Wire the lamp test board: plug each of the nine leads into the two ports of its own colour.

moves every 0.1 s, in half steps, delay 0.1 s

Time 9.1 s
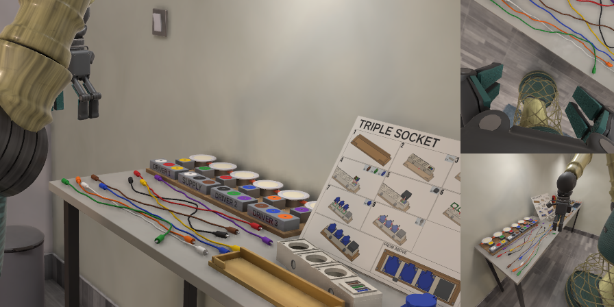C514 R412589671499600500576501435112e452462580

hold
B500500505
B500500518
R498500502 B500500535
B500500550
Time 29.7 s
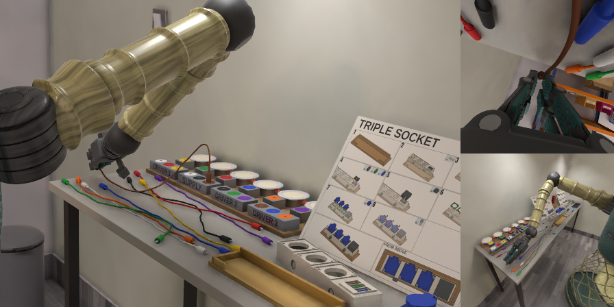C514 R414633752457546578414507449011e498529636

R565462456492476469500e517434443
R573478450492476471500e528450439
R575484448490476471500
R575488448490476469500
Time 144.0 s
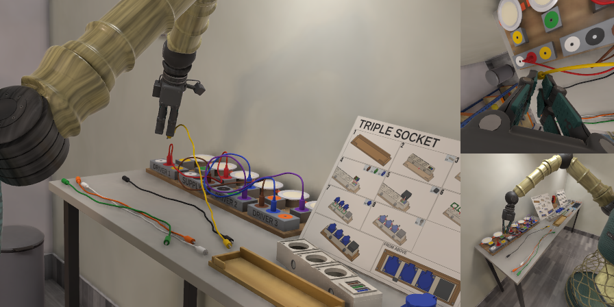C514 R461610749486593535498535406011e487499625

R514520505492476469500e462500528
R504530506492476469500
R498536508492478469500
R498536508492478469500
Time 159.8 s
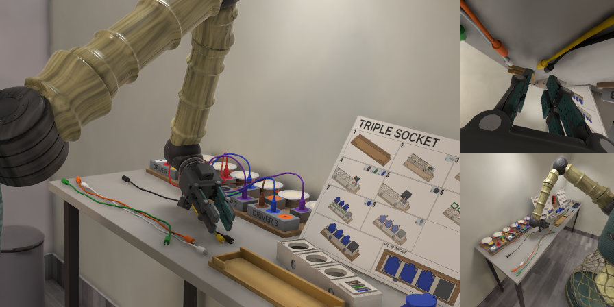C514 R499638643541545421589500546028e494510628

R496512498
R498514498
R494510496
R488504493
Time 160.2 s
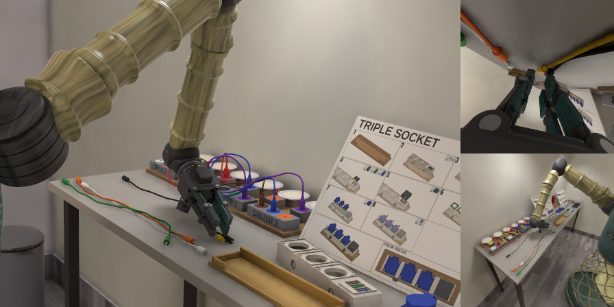C514 R498641643541545421589500546020e493512629

R484502491e506502496
R484504491e506504496
R492512494
R494520496500500502479
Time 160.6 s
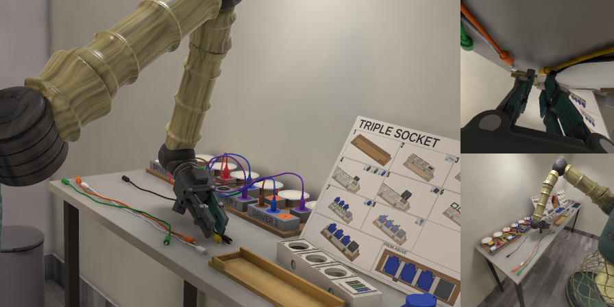C514 R495641642542545421589499546020e493512629

R496520496
hold
hold
hold
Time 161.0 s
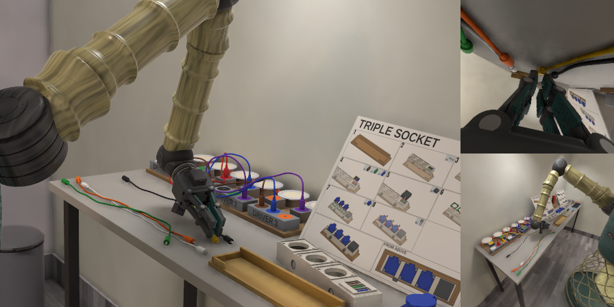C514 R495641642543544421588498547010e492512630

hold
R502502502500500500500
hold
R500506500
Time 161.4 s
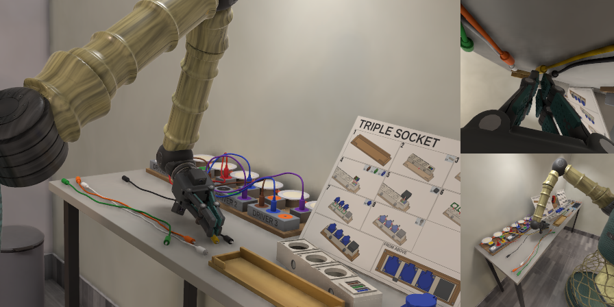C514 R495640642543543421588498547001e492512631

hold
hold
hold
R500500500500500500500
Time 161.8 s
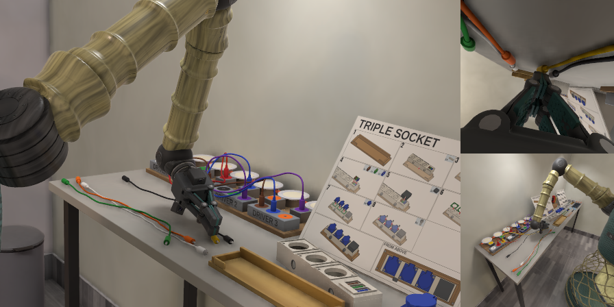C514 R495640642543543421588498547000e492512631

hold
hold
R500502500
R500502500500500500522
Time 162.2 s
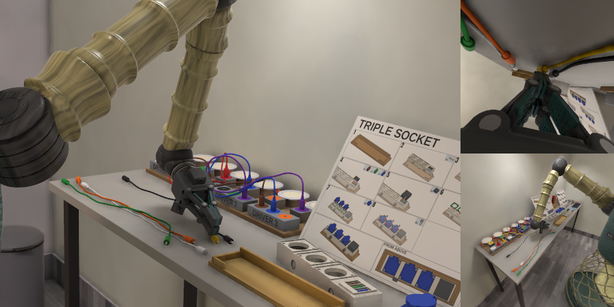C514 R495640642543543421588498547000e491511631

hold
hold
hold
hold
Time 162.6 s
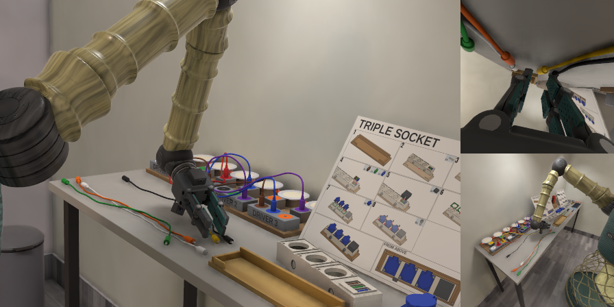C514 R495641642543543421588498547028e491512631

R498500498502500502500
R498502494502502504500
R500492494502502504500
R500478498
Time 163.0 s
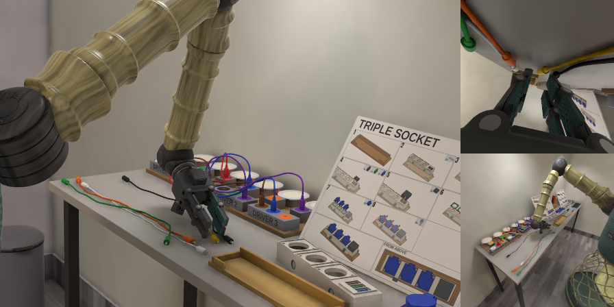C514 R495641641541545421589500546028e492511630

R498476500
hold
hold
hold
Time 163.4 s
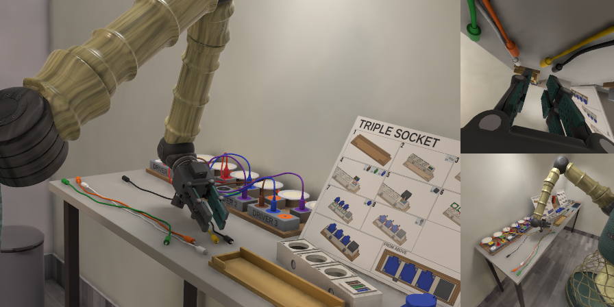C514 R495637641541545421589500546028e492508628

R496504500504498492492
R492508500507496482500e479498517
R492508500509496478500
R492510500509498480500
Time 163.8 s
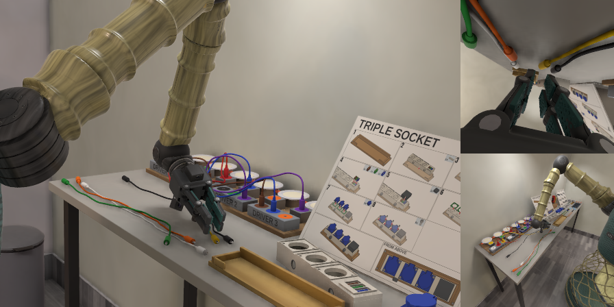C514 R494639641546544423588491547020e490508629

R496510500505498488500
R498510500
R500512500500500498500
R500512500
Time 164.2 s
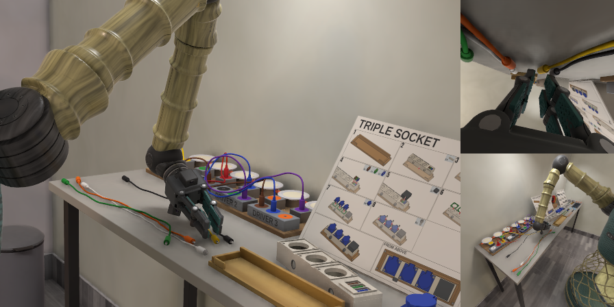C514 R493641641550543425586483548020e486509633

R494508498
R488504493
R484504491
R486504491500500504500
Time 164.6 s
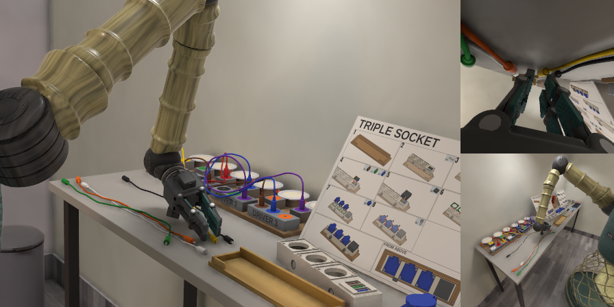C514 R492642640551543425586482548021e485510635

R494506496495500512500e519510491
R500508500491500520500
R504510500489502521500
R504512500489502521478
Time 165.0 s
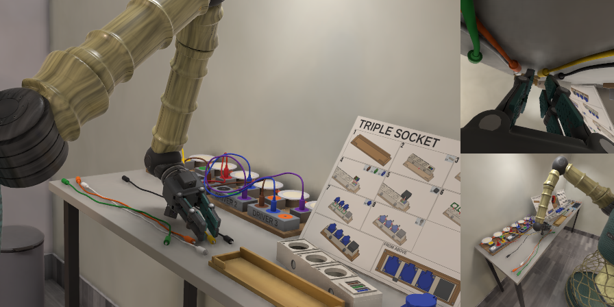C514 R492642640547543423587490548021e487510633

R502510500491500516500
hold
R500502500
hold
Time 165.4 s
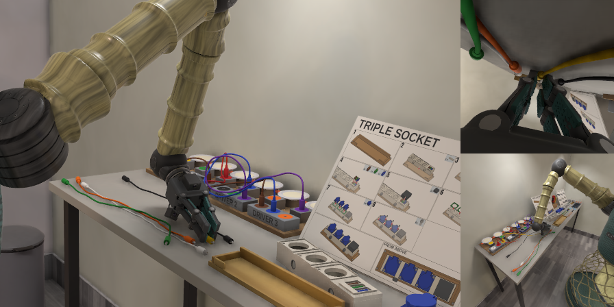C514 R492643640544543421588500548011e491513632

hold
hold
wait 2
R500494500
R500484500502500500500
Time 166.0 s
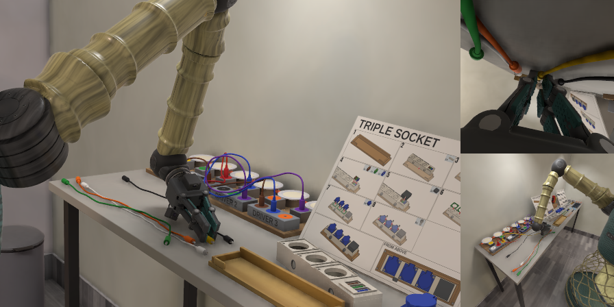C514 R492643640544543421588500548011e491513632

R500464502508504498500e510470473
R500446504512510497500e513454455
R499426510520514495500e507436440
R497416522526518494500e502428432
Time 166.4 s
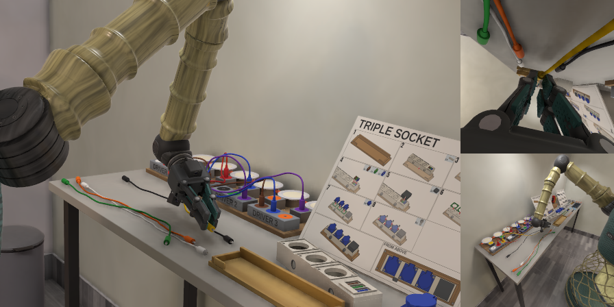C514 R492635641541548422590496544011e492507627

R491416546528520494500e495436444
R488428569528522494500e488456463
R487448587526520494500e485474487
R486466597529520492500e482488505
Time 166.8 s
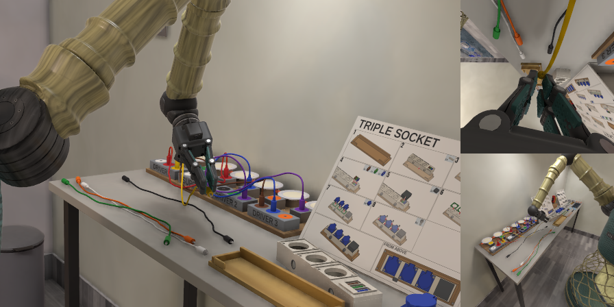C514 R491618653532563429595483528011e491493615

R484478601529520492500e481496515
R484482601528520494500e481500519
R484486601530520494500e479502523
R484490603531520492500e479504525
